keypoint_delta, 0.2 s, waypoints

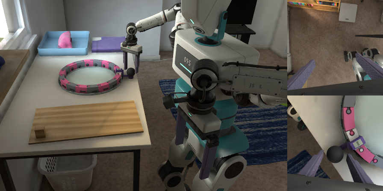R -54 761 1527, 0 100 0, -83 0 55, 72. L 151 545 557, 0 100 0, -37 0 93, 128. Base. Camera 821, 2 53 85, 100 -3 0

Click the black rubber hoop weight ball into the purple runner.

R500453500498500499498499499 L500500500 B500500500
